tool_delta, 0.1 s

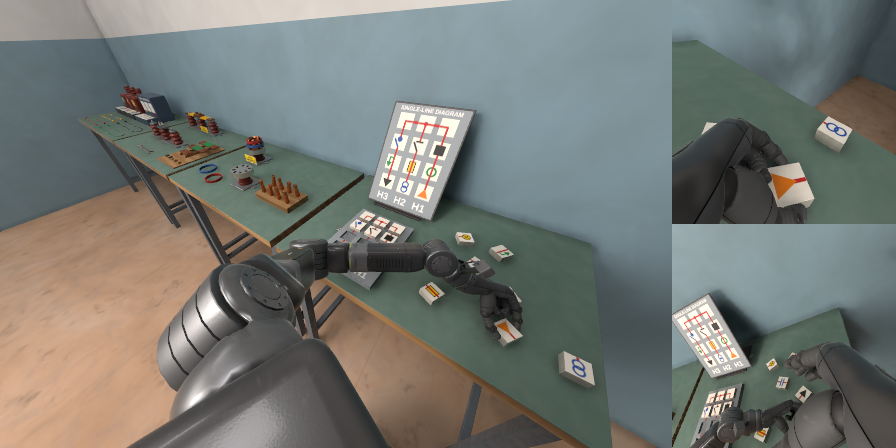R 411 174 106, -65 45 61, 74 20 64, 96, tips 15 -12 123, 21 106 124, 4 106 125, -13 107 122, -28 104 102. L 370 523 236, 24 69 -68, -95 0 -32, 27, tips 15 -18 125, 15 -76 125, 6 -44 74, -10 -40 66, -21 -39 59. Base. Head 57 39. Camera 547, -2 64 76, 100 3 0

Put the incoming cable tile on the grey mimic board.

L500500500500500500484t500497500i500505500m500500500r500500500l500500500 B500500500 E499500
